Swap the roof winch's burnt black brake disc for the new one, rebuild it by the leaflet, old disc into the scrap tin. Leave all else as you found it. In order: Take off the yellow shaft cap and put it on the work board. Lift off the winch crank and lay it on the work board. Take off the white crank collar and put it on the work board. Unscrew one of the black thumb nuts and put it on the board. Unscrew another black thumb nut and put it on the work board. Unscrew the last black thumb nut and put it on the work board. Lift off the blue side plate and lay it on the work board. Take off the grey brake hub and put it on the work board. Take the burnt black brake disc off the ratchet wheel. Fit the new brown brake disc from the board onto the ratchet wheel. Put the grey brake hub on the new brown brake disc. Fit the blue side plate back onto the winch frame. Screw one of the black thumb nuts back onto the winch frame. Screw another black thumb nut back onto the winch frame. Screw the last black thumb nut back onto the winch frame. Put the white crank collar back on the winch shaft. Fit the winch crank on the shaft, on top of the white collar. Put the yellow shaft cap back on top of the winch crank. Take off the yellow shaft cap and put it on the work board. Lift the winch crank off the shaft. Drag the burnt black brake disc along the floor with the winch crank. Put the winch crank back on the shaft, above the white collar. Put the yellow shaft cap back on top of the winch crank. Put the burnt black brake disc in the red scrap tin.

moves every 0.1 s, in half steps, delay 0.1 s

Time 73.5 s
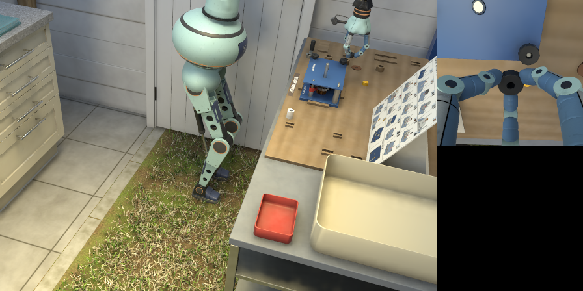C537 R642691668500600499570500572022t500482646i516510647m484510646e579586713

R542536596500592500500
R536558584500592500500
R526582558501586498500
R514596534501576498500
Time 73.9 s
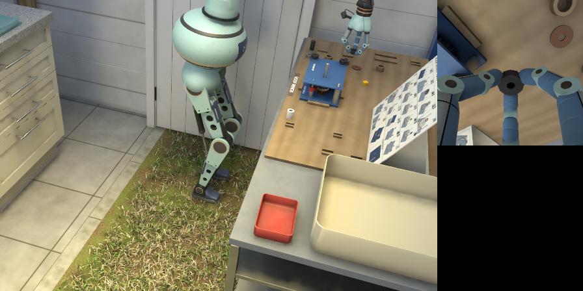C537 R652699692499600499600501502022t500482646i516510647m484510646e586589721

R506590515501548498500
R502572504500520500500i480490489m518491490
R500552500
R500534500
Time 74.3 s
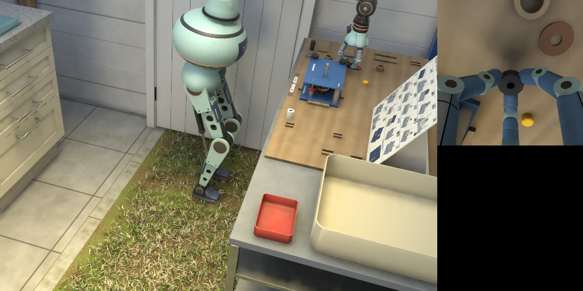C537 R654718697499600500594501465022t500482646i516511647m484510646e593598720

R498516499500500497500
hold
hold
hold
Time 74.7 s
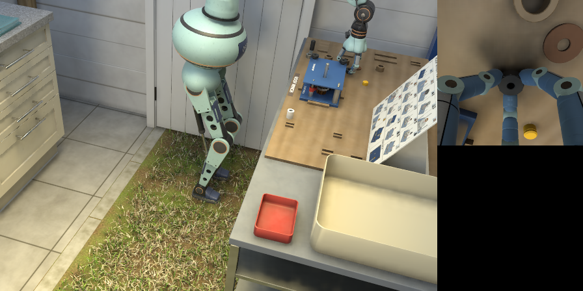C537 R654722697500600500593500465022t500482646i516511647m484510646e595600720

Rt500507497i490494495m510496495
Rt500501500i499500500m501500500
Rt500498500i502501500m498501500
R500502500t500496500i503502500m497502500
Rt500492500i507504500m494503500
Rt500492500i508503499m493504500
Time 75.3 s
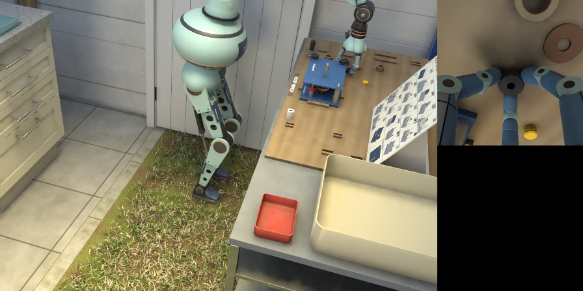C537 R654722697500600500594500465027t500480646i518512647m481511646e595600720

Ri505501500m496502501
Rt500498500m498501500
hold
hold
R500476500
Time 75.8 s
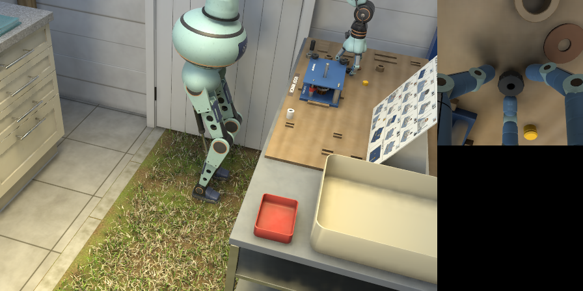C537 R654723697500600500594500465040t500472646i525514647m476514646e595600720

R500454500502506501500
R500444500502536501500
R500444497499566502500
R500448497499586502500
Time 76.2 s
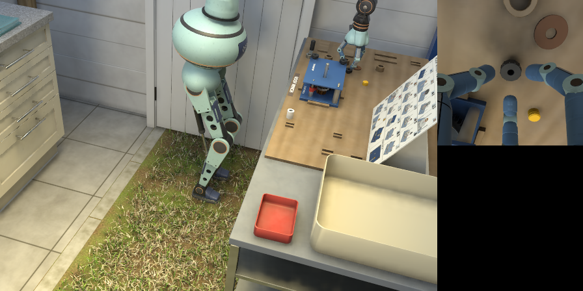C537 R654713697500600500586500448040t500472646i525514647m476514646e592596720

R497454498500596500500
R493458492500602500500
R489462484500602500500
R486466479499600502500
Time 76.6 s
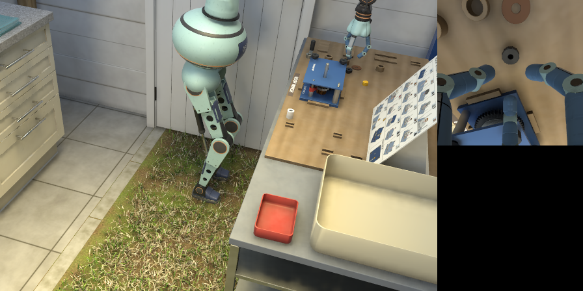C537 R653703695500600500530500405040t500472646i525514647m476514646e588590722

R481468475499600502500
R481468472500600500500
R481470472500600500500
R478478470499600502500
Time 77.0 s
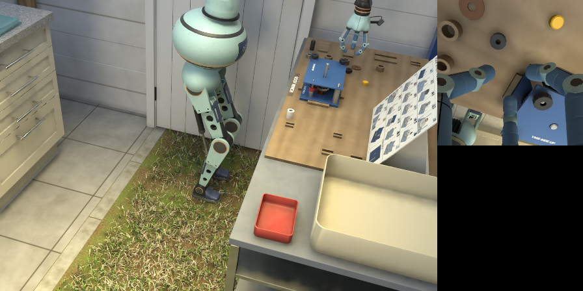C537 R649696690501600501456501410040t500472646i525514647m476514646e583586720

R476484466499600502500
R474488465500600500500
R476490466500598500500
R477490467499594502500
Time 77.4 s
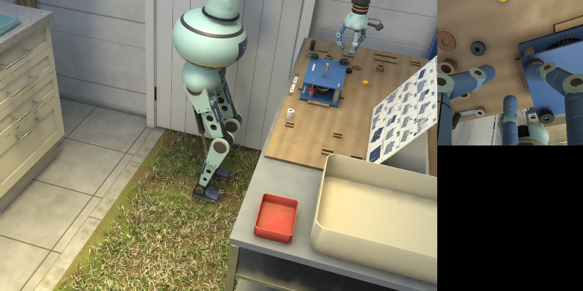C537 R644692682501600500407501464040t500472646i525514647m476514646e579584718

R478492470499586502500
R483494477499568502500
R488496483500546500500
R493498492500522500500
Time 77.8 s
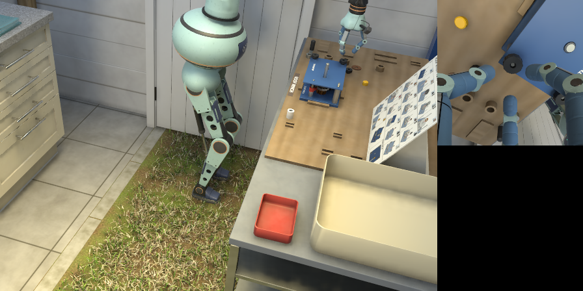C537 R640691676500600500402500521040t500472646i525514647m476514646e577583716

R498498499
hold
hold
hold
hold
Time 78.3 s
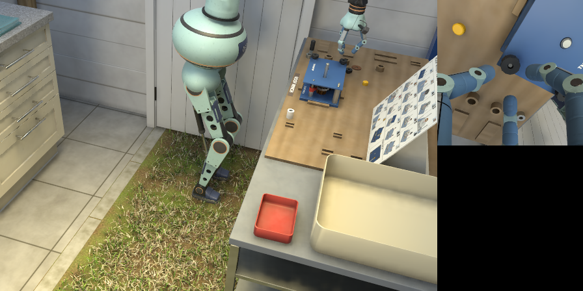C537 R639690676500600500404500527040t500472646i525514647m476514646e576582715

R500502500
hold
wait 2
R498518499
R498534499
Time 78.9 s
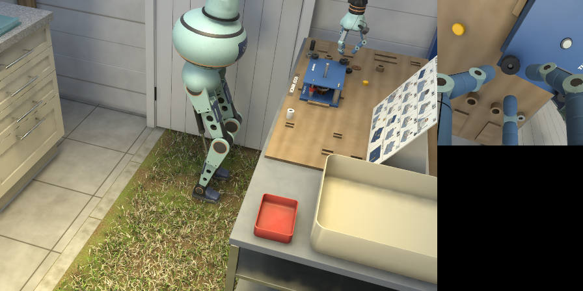C537 R639691676500600500404500527040t500472646i525514647m476514646e576582715

R500542500
R501544498
R500536500
R500524500
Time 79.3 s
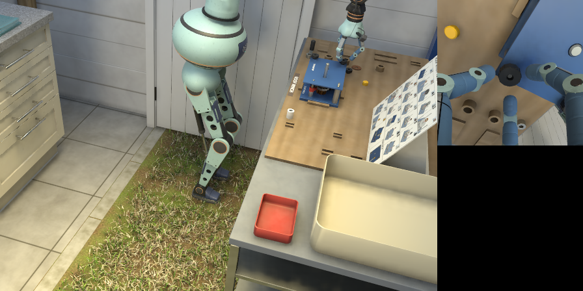C537 R639699675500600500404500527040t500472646i525514647m476514646e579586713

R500510500
R500504500
hold
hold
Rt500504501i495497500m504498501
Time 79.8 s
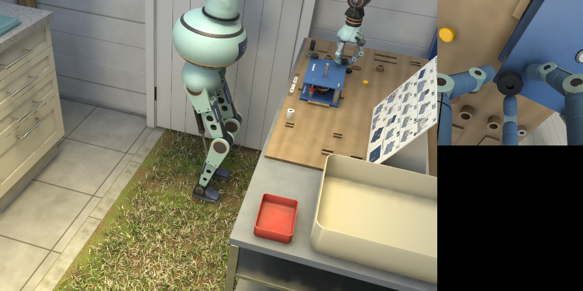C537 R639702675500600500404500527040t500472646i525514647m476514646e580587713

hold
R500500500500498500500t500504500i495497500m504498500
R500500500500494500500t500506500i495497500m505497500
R500500500500486500500i495497500m505497500
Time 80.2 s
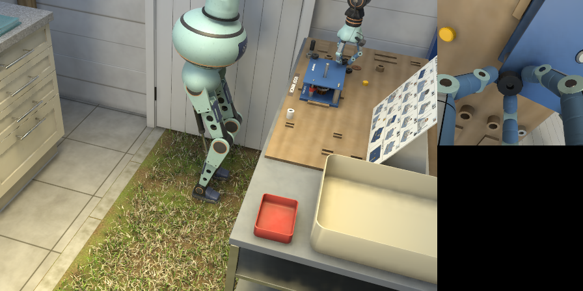C537 R639702675500600500403500526032t500476647i520512647m479512647e580587713

R500500500500472500500t500505500i495497500m505497500
R500500500500440500500t500500499i495497500m501499500
R500500500500410500500t500506497i493496496m508496496
R500500500500396500500t500515493i483489489m520491489
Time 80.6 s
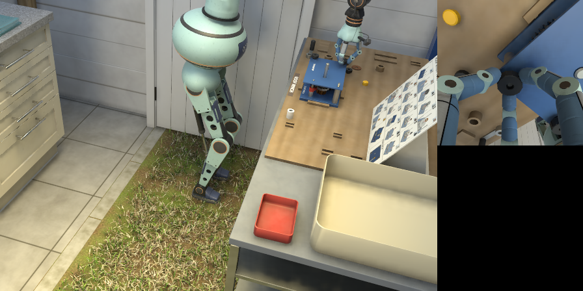C537 R639702676500600500400500501025t500479647i516510648m481510648e580587713

R500500500501392498500t500523489i474483481m530486481
R500500500501392498500t500523487i473482479m531486479
R498498499500392500500t500522488m530486480
R501498498500392500500m530487480
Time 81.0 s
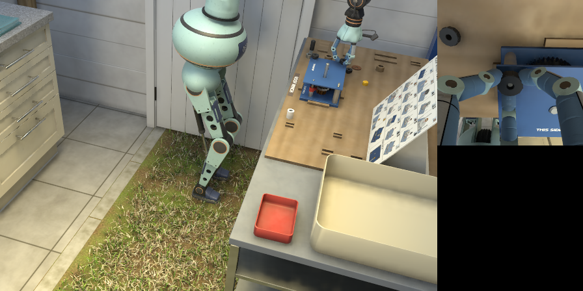C537 R639702676500600500436500423021t500482646i515510646m483508646e580587713

R501498498500392500500
R500498497501392498500
R501498498503392500500
R501498498502392501500
